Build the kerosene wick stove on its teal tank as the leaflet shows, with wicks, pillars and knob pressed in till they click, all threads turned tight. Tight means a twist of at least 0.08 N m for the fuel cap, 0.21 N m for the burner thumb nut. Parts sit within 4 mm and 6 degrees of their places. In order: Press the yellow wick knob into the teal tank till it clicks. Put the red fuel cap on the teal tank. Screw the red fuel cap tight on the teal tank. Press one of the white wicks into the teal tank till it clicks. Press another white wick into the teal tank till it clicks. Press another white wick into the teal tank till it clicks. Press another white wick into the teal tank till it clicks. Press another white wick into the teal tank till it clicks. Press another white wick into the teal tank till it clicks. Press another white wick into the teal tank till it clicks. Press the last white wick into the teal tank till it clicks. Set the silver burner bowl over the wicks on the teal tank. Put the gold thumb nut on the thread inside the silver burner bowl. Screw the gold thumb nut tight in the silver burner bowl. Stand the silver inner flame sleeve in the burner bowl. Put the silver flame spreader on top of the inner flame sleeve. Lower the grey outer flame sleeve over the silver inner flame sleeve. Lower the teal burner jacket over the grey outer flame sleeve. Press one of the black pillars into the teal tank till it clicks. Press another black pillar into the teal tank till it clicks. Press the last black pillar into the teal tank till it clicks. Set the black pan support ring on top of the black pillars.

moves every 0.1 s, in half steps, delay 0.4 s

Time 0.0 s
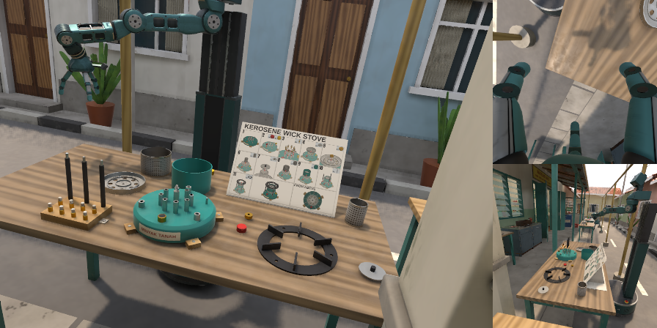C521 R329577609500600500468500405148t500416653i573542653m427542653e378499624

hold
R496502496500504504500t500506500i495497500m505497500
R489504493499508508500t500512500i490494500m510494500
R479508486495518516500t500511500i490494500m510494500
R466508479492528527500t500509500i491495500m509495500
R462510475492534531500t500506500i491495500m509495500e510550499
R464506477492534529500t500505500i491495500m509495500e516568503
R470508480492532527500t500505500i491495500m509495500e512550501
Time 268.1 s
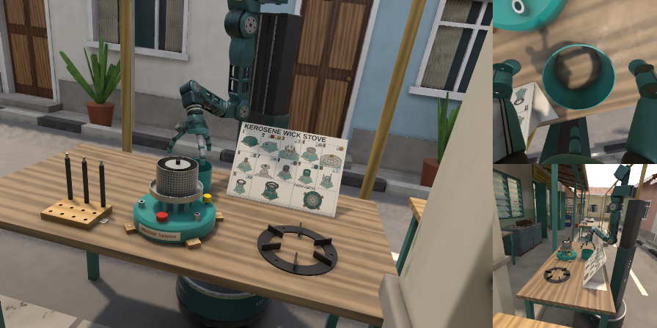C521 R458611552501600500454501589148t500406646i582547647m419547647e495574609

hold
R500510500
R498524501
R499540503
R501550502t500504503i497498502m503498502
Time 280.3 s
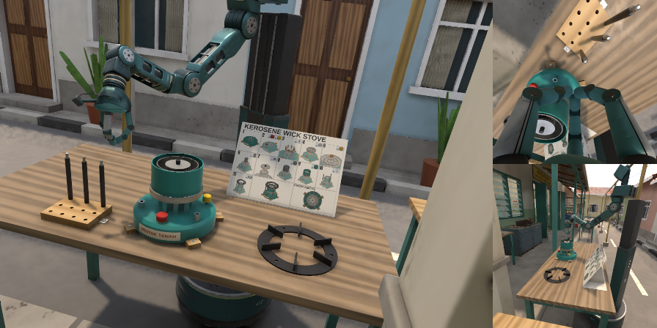C521 R406583488501600500502500600003t500487648i507504647m493504647e447544554

R486518500
R490518500
R496516501
R497514499
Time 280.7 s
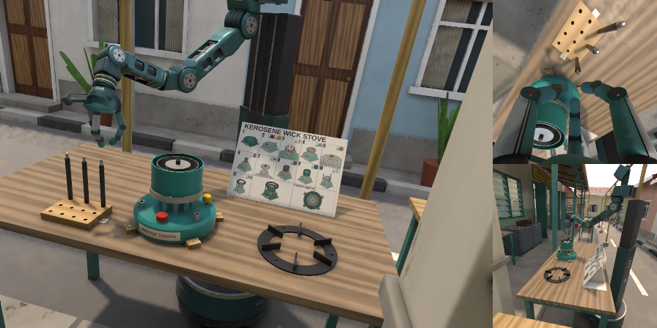C521 R399584489500600500505500600023t500480652i517510652m483510652e443540554

R500510500
R500506500
hold
hold
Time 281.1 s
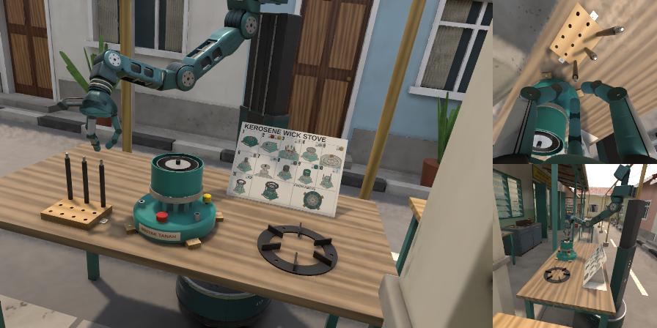C521 R396587489501600500507500600024t500480652i518510652m483510652e442539554

hold
hold
hold
R500510500
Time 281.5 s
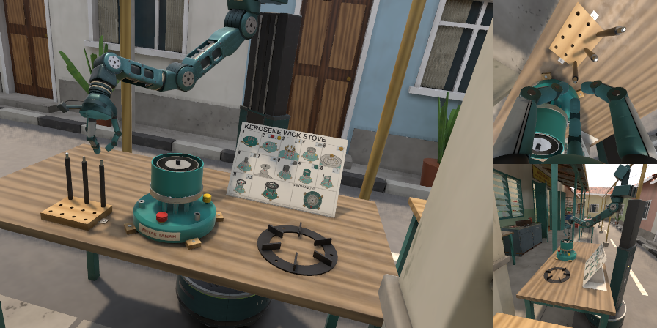C521 R396589489500600500507500600024t500480652i518510652m483510652e442539554

R500522500
R500538500
R500546500501500502500
R498552501
R500550500t500503500i498499500m502499500
R500540500t500505500i496498500m504498500
R500530500t500505500
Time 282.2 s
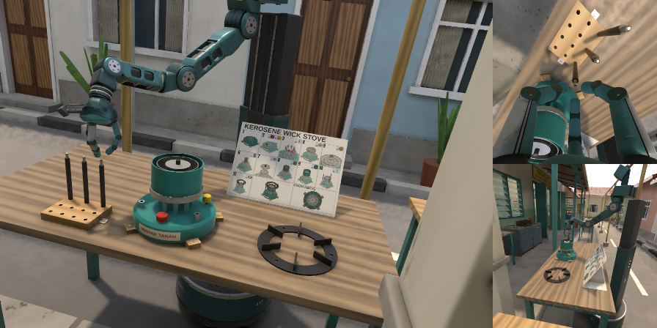C521 R396593489501600500507500600024t500480652i518510652m483510652e442540554

Rt500505500i496497500m504498500
R500504500t500505500i496497500m504498500
Rt500505500i496497500m504498500
Rt500501499i499499499m501499499
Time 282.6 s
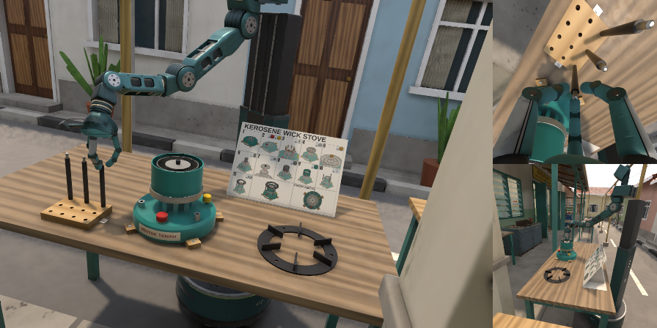C521 R396603489500600501507499600020t500482652i516509652m484509652e442540554

Rt500517489i477487484m523487484
Rt500533475i460477461m539477461
R500500500t500541463i454473441m546473442
Rt500540464i455474442m545474443
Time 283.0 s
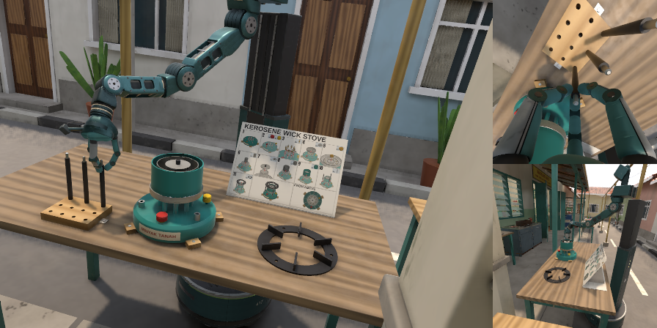C521 R396605489500600500507500600011t500487653i513507653m487507653e442540554

R500496500t500539465i455474443m545474444
R500486500i455474444
R500470500
R506452498500494500500
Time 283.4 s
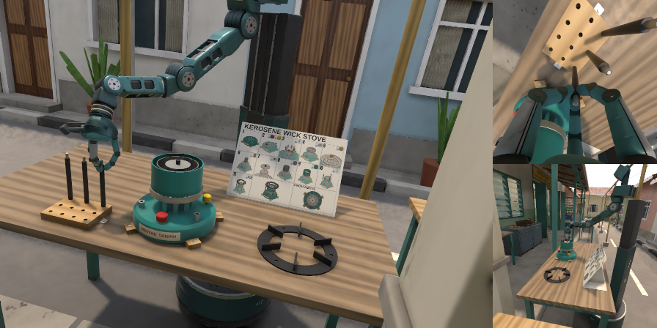C521 R396605489500600500507500600006t500490651i511506651m489506651e442540554

R515436494500484500500
R544430487500468500500
R571434480500452500500
R588444476502442499500
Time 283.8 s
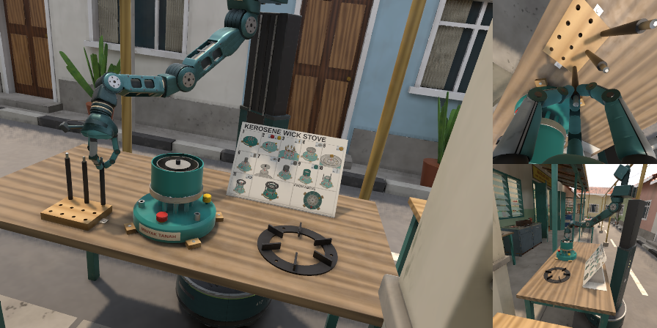C521 R396602489500600500507500600006t500490650i510506651m490506651e443540554

R591448474502438499500
R590450472502438499500
R587456475502442499500
R573480479502454499500
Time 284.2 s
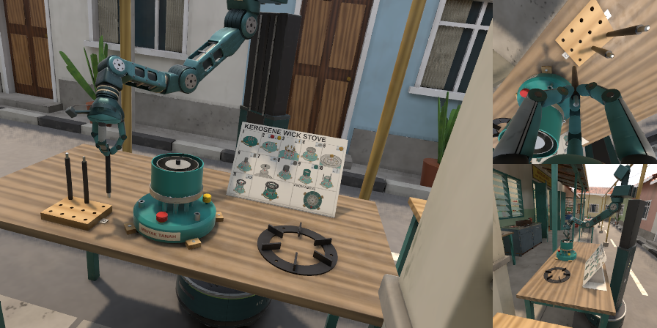C521 R404589486499600500486500599006t500490650i510506651m490506651e445541553

R555506484502466499500
R530524491502480499500
R511528498
R500520500
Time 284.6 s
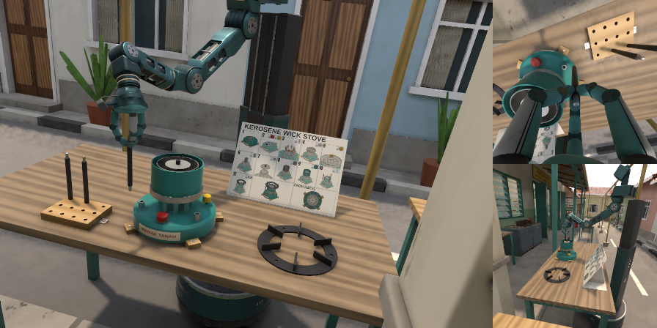C521 R420580482499600500450499587006t500490650i510506651m490506651e450540548

R498508501
hold
hold
hold
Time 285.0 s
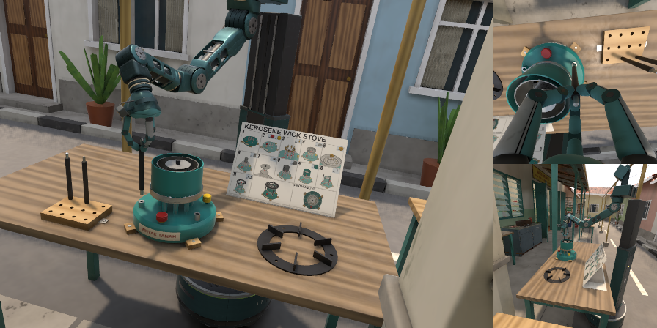C521 R430581479499600501433498574006t500490650i510506651m490506651e453540546

hold
hold
R498508501
R498514501
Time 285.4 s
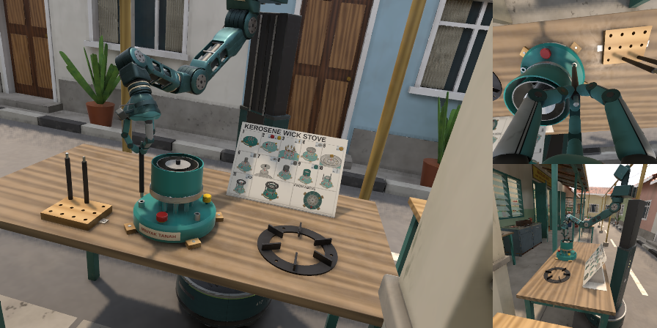C521 R430583479499600501433499574006t500490650i510506651m490506651e453540546

R499520503
R500522500
R500522500
R500518500
R500512500
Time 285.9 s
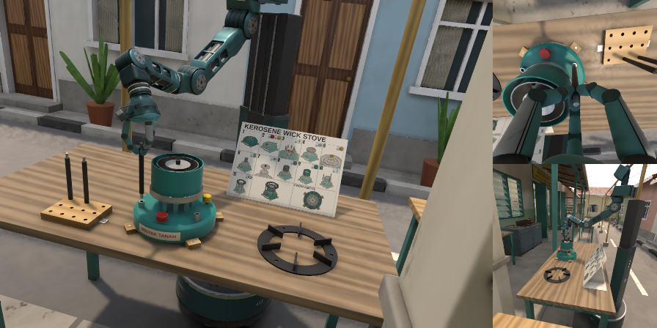C521 R429585479499600501433499574006t500490650i510506651m490506651e453540546

hold
hold
hold
R501510502
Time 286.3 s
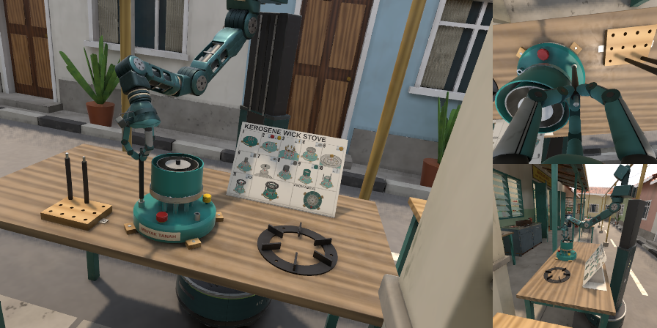C521 R429589479499600501433499574006t500490650i510506651m490506651e453541547

R501520502
R500526500
R500528500t500538467i455474443
R501534502
R501538502t500539465i455474444m545474445
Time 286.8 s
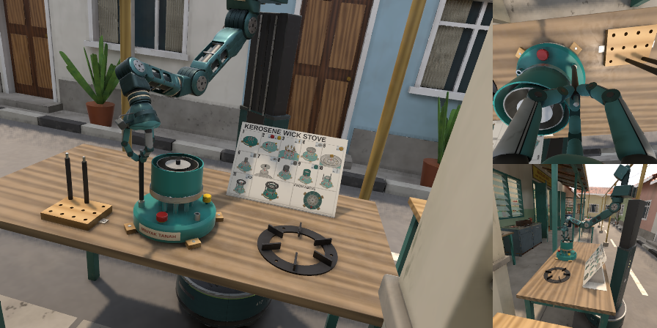C521 R429590479499600501433499574006t500490650i510506651m490506651e453541547

hold
R499536503
hold
hold
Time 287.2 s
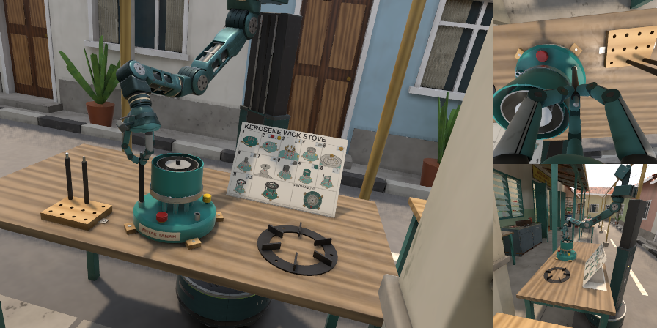C521 R430592479498600499433499574006t500490650i510506651m490506650e453541547

R499518503t500522486i471483478m529484478
R499504503t500500501i499500500m501500500
R497502499t500499500i501500500m499500500
R498502501
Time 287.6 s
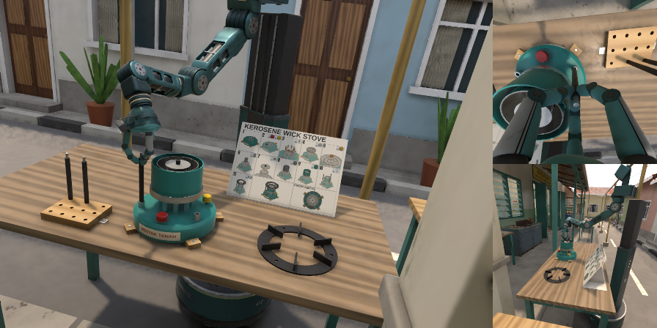C521 R430592479498600499433499574006t500490650i510506650m490506650e453541547

Rt500499499i500500499m500500499
hold
hold
Rt500501499m501499500
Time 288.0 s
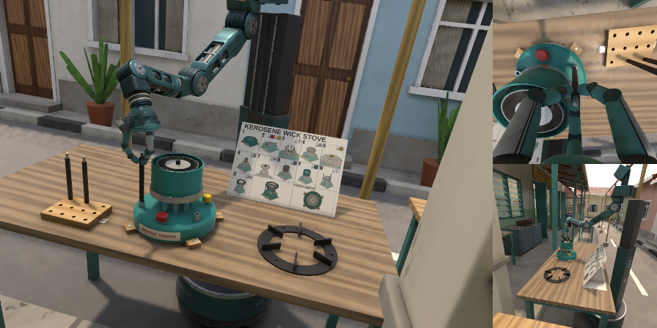C521 R430591479499600501433499574010t500488651i512507652m487507651e453542547

R500498500
R500488500t500502499
R500472500t500500499i502501500m499500499
R500452500
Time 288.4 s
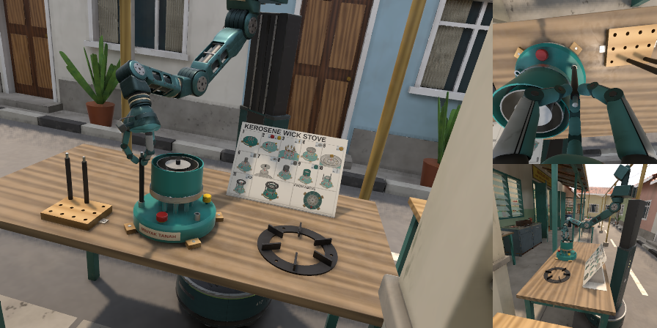C521 R430592479499600501433499574012t500486651i513507651m487507651e453542547

R497438499
R485438503500512500500t500498501i502501501m498501501
R470450509500526500500t500496502i503501501m497502502
R447478515500540500500t500495502
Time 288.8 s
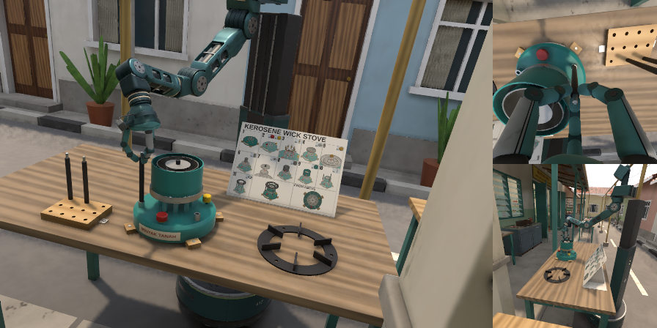C521 R430589479499600501433499574013t500486650i513507651m487508651e453541547

R429504520500550500500t500496502i502501501m498501501
R421520523499558498500
R421524523499560498500m499501501
R424522520500562500500m499501500
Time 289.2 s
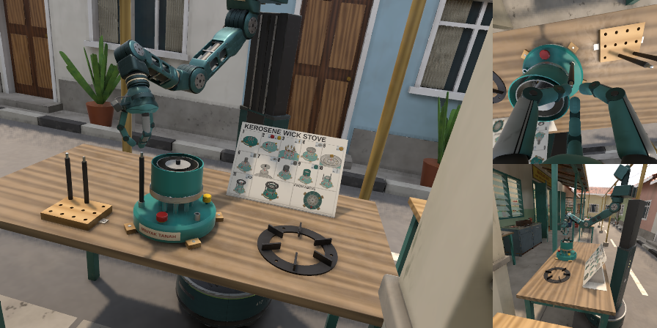C521 R427577480499600501440499580017t500484650i515509651m485509651e451539546

R426520519501562502500
R426520519499562503500
R424520520498560501500
R421522523498560501500
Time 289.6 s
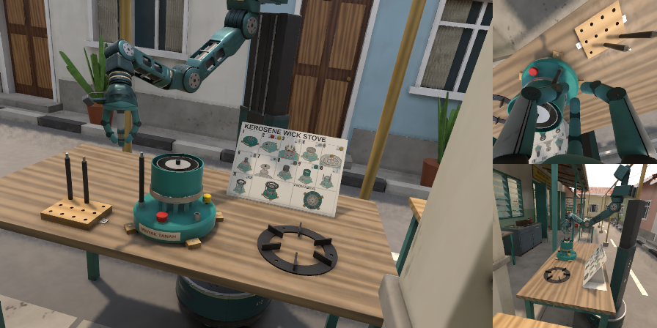C521 R414579483500600501469499595022t500480652i517510652m484509652e447540550

R419528524498560501500
R433544519499552503500
R450558512499540503500
R475568505501522502500
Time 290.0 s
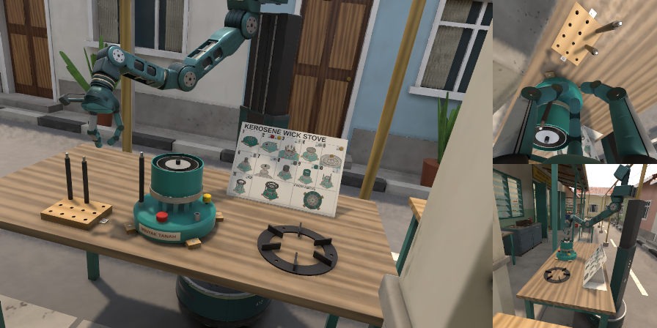C521 R396584488501600501517499598023t500480652i517510652m483510652e443539553

R491568501t500503500i498499500m502499500
R500556500501502502500t500505500i496498500m504498500
R502540499t500505500i496498500
R502520499498500501500t500505500i496497500m504498500
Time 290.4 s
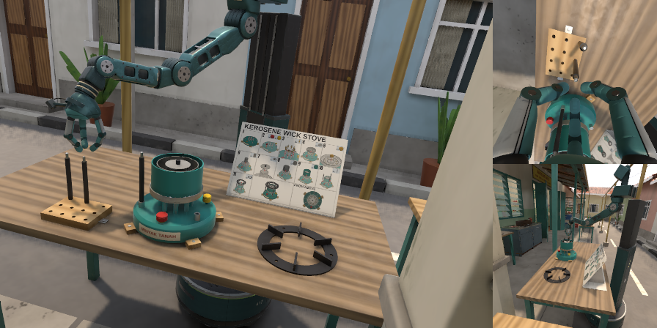C521 R382592492501600500552500586023t500480652i517510652m483510652e438535553

Rt500505500i496497500m504498500
Rt500505500i495497500m504498500
R500500500t500508496i489494494m510494495
Rt500525483i469482474m531482475
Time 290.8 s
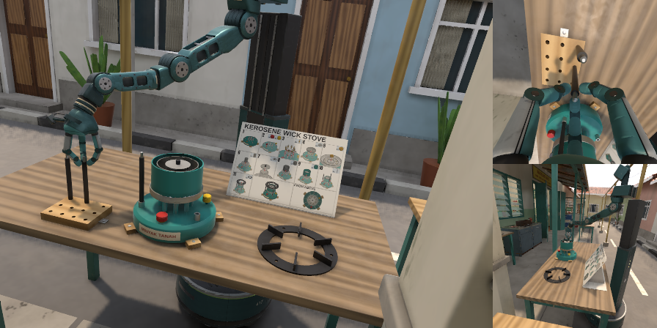C521 R381604492500600501555499583016t500485652i514508653m485508652e437532552

Rt500538467i456475448m544475450
Rt500541463i455474441m545474442
Rt500540464i455474442m545474443
R500496500m545474444
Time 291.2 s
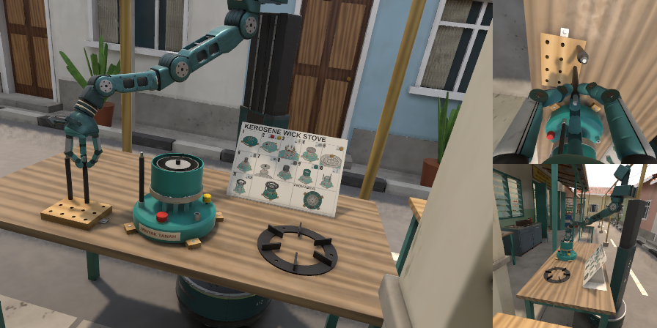C521 R381605492500600500555500583010t500488653i512507653m488507653e437532552

R500488500i455474443
R500474500t500539465
R500454500500498500500
R506436498500494500500
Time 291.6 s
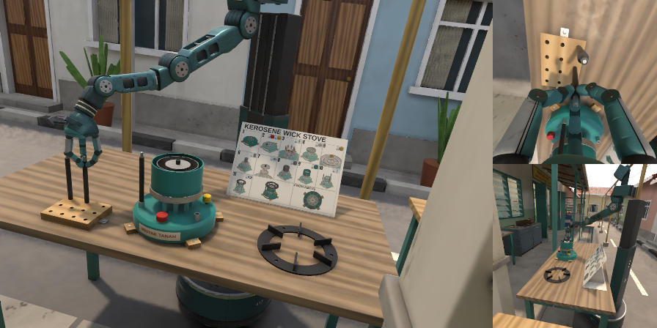C521 R381605492500600500555500583006t500490651i510506651m489506651e437532552

R522426490500488500500
R544428479502480499500
R572446463502470499500
R591468452502464499500
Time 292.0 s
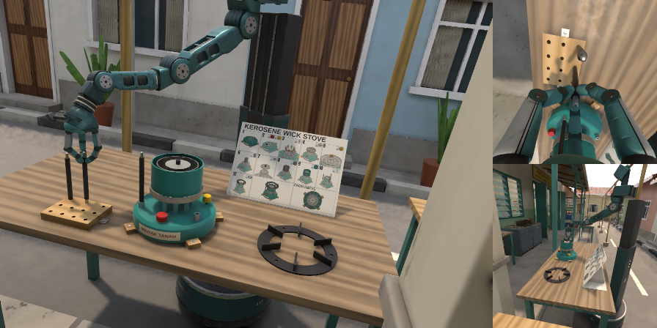C521 R381600492500600500555500584006t500490651i510506651m489506651e438534553

R605484448502460499500
R606484447500456500500
R605486448500454500500
R605486448500454500500
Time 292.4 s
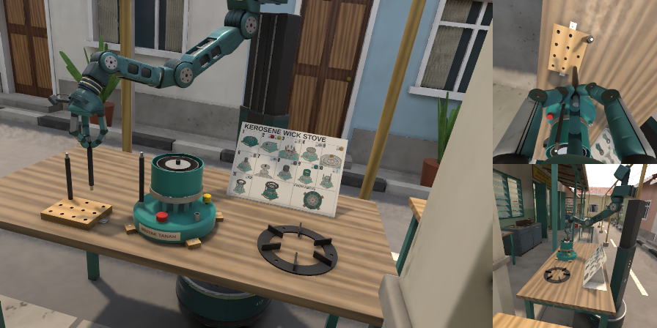C521 R389586488500600500543500590006t500490651i510506651m489506651e441537552

R603484449501454497500
R604484450501454497500
R605484452502452499500
R607486458500454500500
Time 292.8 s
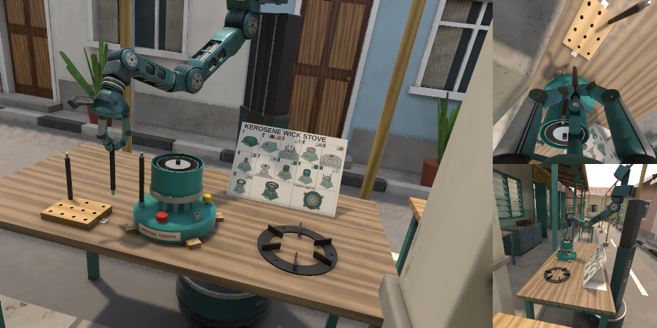C521 R411583477499600501514500599006t500490651i510506651m489506651e450540547

R607484465499456498500
R607486475499458498500
R601486489500460500500
R600488504502464499500
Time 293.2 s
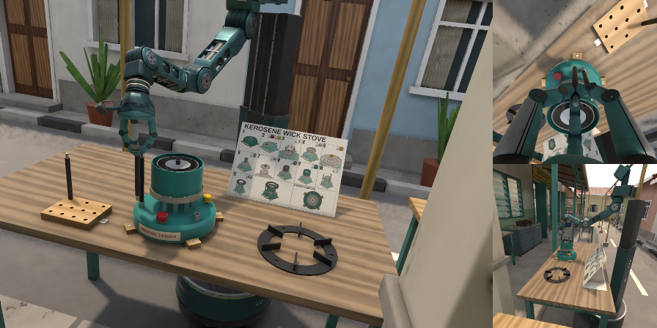C521 R432580467499600501481499598006t500490651i510506651m489506651e458538541

R592490524502468499500
R583494536500472500500
R565512535500478500500
R547532526502484499500
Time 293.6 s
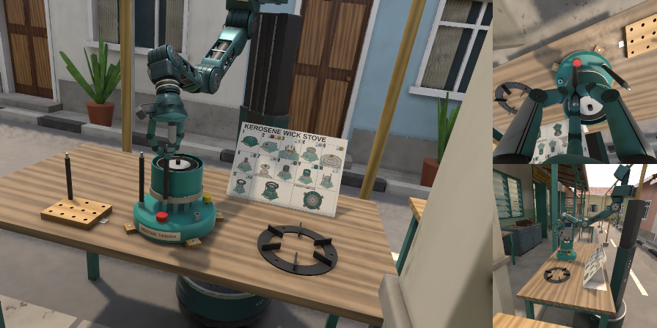C521 R454577461499600500452499588006t500490651i510506651m489506651e467537537

R522538514502490499500
R508532504
R500518500
hold
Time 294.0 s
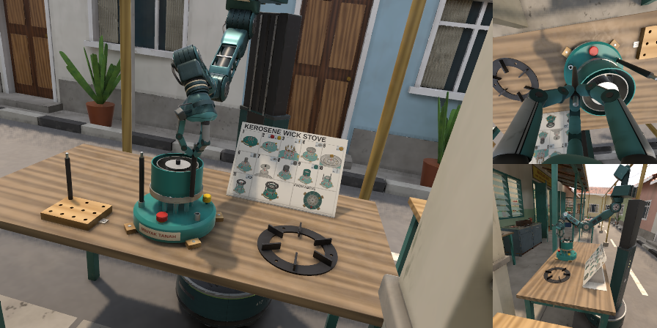C521 R471576467498600500436499577006t500490651i510506651m489506651e474544540

hold
hold
hold
hold
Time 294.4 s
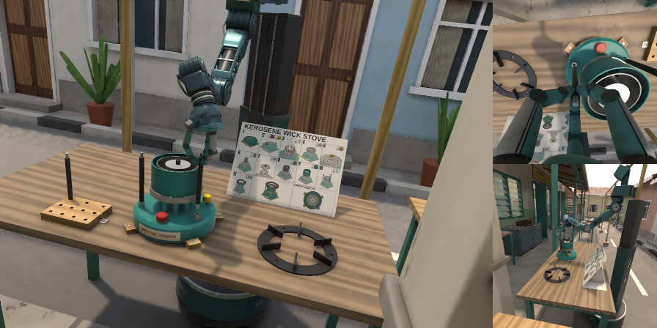C521 R474583469499600501432498574006t500490651i510506651m489506651e476547542

hold
R501508497
R502514496
R501520497
R502522499
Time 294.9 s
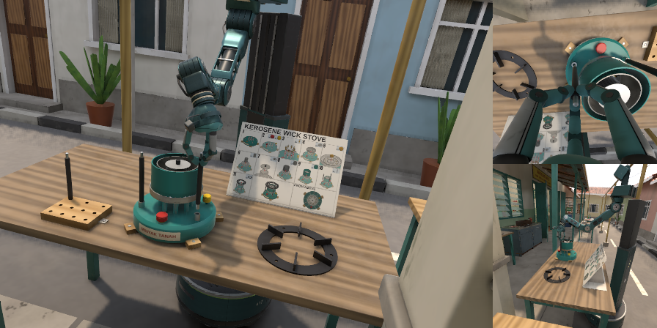C521 R474583469499600501432499574006t500490651i510506651m489506651e476547542

R500522500
R500518500
R498510501
Ri455475442m545475444
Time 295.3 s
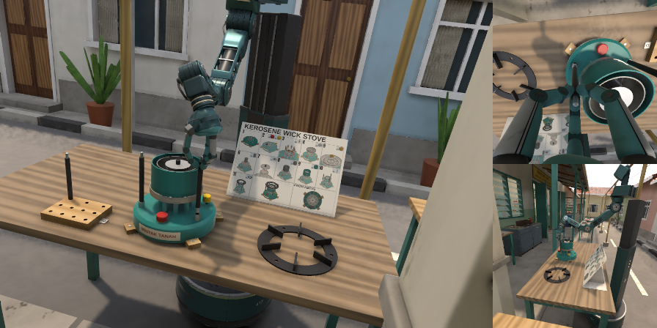C521 R474586468499600501432498574006t500490651i510506651m489506651e476547542

R500500500
hold
R500500500
R500510500
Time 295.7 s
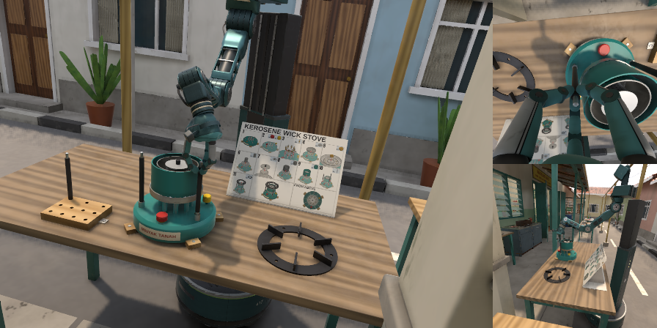C521 R474589468499600501432498574006t500490651i510506651m489506651e476548543

R500520500
R501526502
R499526503i455475443m545475445
R499532503i455475443m545475445
R499538503i455475443m545475446
hold
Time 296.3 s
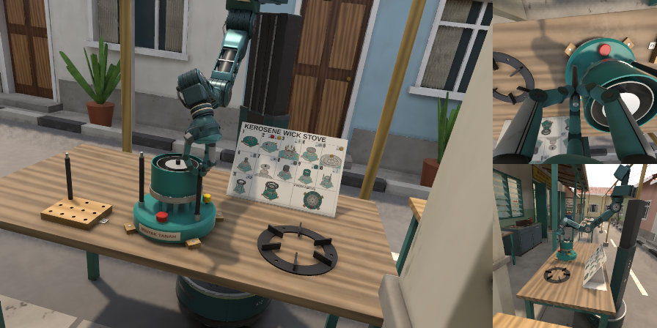C521 R474591468499600501432499574006t500490651i510506651m489506651e476548543

R500536500
hold
hold
R500518500t500532476i462478462m538478463
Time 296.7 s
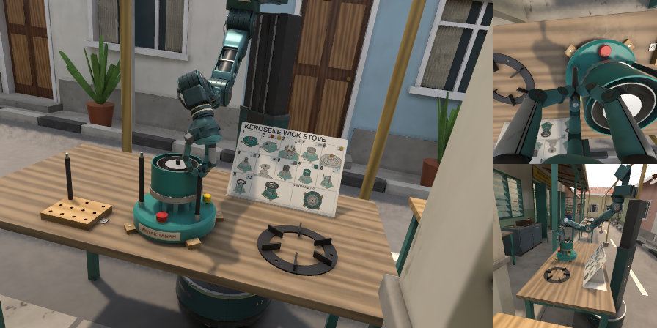C521 R474592468499600499432500574006t500490650i510506651m489506650e476548544

R500504500t500512494i484491491m516491491
R501502497t500499500i499500500m501500500
R501502497t500499500i501500500m500500499
Rt500499499m500500499
Rt500499499i500500499m500500499
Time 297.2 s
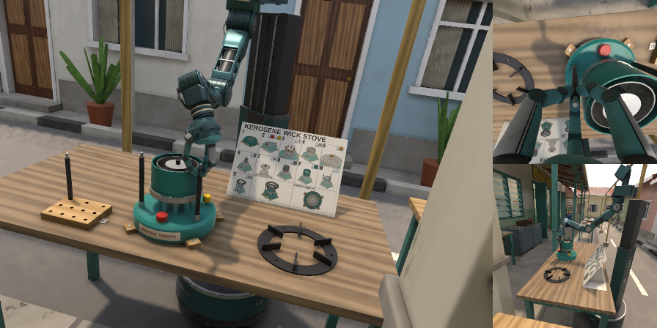C521 R474591469499600500432499574006t500490650i510506651m489506651e476548544

Ri500500499
Rt500499500
hold
hold
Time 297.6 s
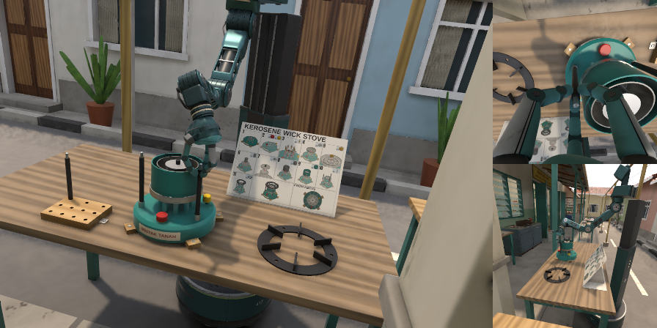C521 R474591468499600501432498574012t500488651i512507652m486508651e476548544

R500488500m502499499
R500474500
R500454500m502499499
R498442501t500498500i501500499m501500499
R490436507500504500500t500497500i503502500m499501500
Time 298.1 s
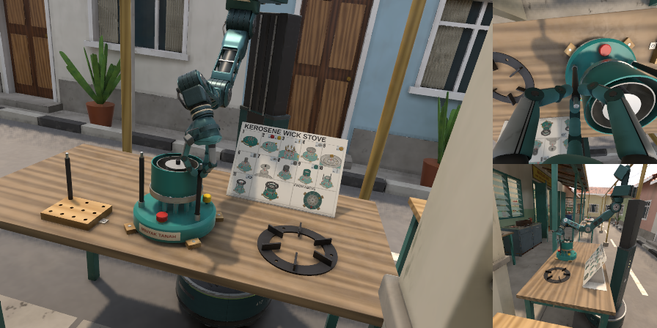C521 R474592468499600501432499574013t500487650i513507651m486508651e476548544

R475440517502510499500t500496501i504502501m497502501
R449460535502516499500t500496502m497502502
R426482551500524500500t500497502i502501501m497502502
R409498562500530500500t500498501i502501501
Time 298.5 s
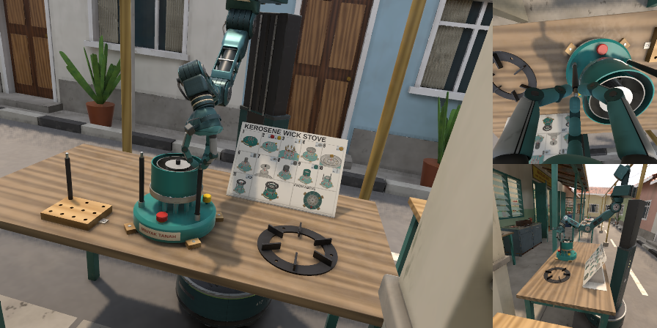C521 R474583468499600501432499574012t500486650i513507651m487508650e476547542

R403502567500534500500
R401502568502536499500t500499500
R401502568500538500500
R401502565500538500500
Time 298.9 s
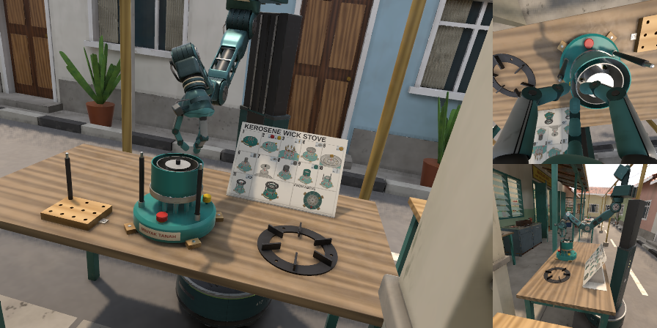C521 R465575475499600501441499580021t500481652i516509652m484509652e472548544

R403504567500538500500
R403502567500540500500
R403502567501540502500
R403500567501540502500
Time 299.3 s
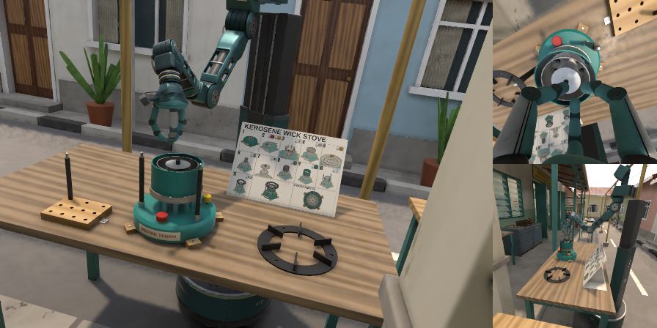C521 R445575488500600500463500593023t500480652i517510652m483510652e464553554

R403500567500540500500
R403502567500540500500
R400502566500538500500
R401500565501536502500
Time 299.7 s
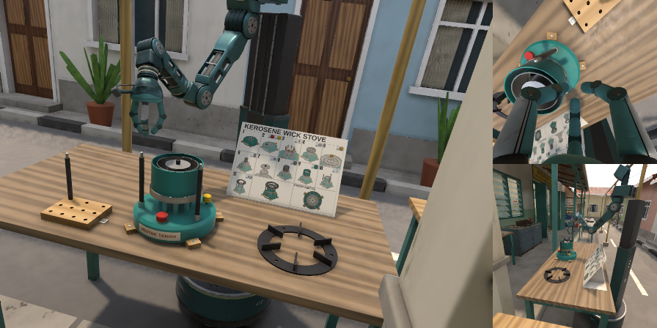C521 R425575502500600500490500599023t500480652i517510652m483510652e456556562

R403500567501536502500
R413502560501532502500
R426502551500526500500
R447500536500516500500
